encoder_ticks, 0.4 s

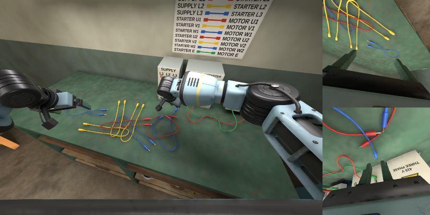R joints 111 10 -101 73 62 -83 103, 633 -79 902, 40 -27 -87, 56 83 1, 26. L joints 78 71 -46 123 61 -89 57, 498 380 1008, 49 10 -86, -21 98 0, 110. Torso joints 435. Base. Head 0 46. Camera 179 0 1347, 70 0 -72, 0 -100 0
3307,2157,896,2874,2751,1106,3216,26,2937,2852,1527,3453,2737,1041,2697,110,435,0,0,2048,2048,2570

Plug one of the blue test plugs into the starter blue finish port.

3268,2150,880,2801,2731,1169,3169,26,2937,2852,1527,3453,2737,1041,2697,110,435,0,0,2048,2048,2570
